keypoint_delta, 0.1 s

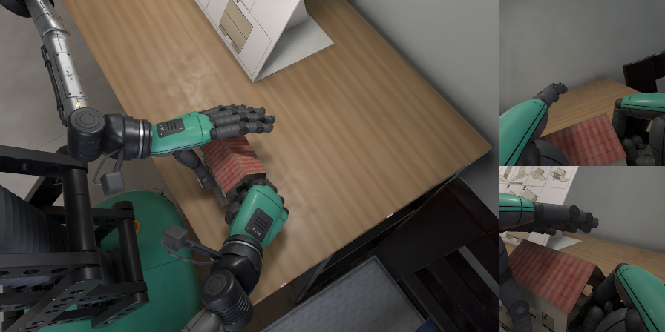R -28 647 255, -22 76 61, 66 -34 67, 0, tips 21 44 81, 19 41 122, 6 43 74, -10 40 66, -22 39 60. L -53 606 278, 54 82 -17, -79 43 -44, 96, tips 15 1 124, 27 -143 97, 5 -150 105, -17 -145 98, -38 -123 85. Base. Camera 659, -3 91 42, 100 3 0

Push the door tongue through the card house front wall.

R499509499499500498499501499t500500500i501497498m500500500r500499500l500500500 L501501499500500501500500501t500499500i500499500m500497497r500500499 B500500500
